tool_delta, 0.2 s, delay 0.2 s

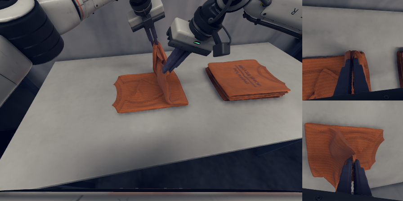R 58 273 361, -37 89 26, -93 -33 -16, 5. L 16 272 561, 26 89 38, 93 -34 16, 5. Base. Head 0 52. Camera 489, 0 78 62, 100 0 0

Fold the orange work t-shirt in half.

R509518528505501498502 L497468511503499502502 B500500500 E500500
